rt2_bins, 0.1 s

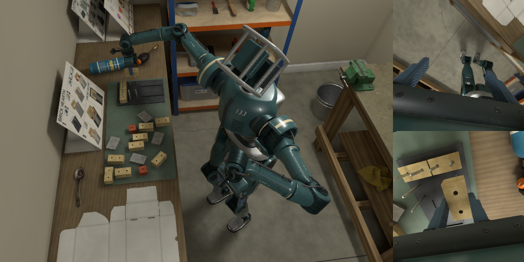R 275 -711 139, -1 0 -100, -45 -89 1, 38. L 354 297 377, 0 0 -100, 0 -100 0, 110. Base. Camera 777 664 1478, -35 -48 -80, -83 56 2

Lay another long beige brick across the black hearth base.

0 128 128 121 128 128 128 189 128 128 128 128 128 128 0 128 128 128
